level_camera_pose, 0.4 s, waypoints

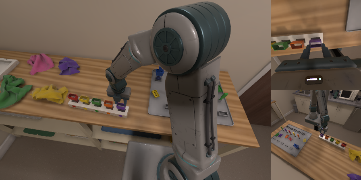R -80 595 372, 0 100 0, 98 0 -21, 40. Base. Camera 1573, 0 79 61, 100 0 0
R480649343500600500598500479040 B500500500

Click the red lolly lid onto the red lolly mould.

R514643358499600504599500515056
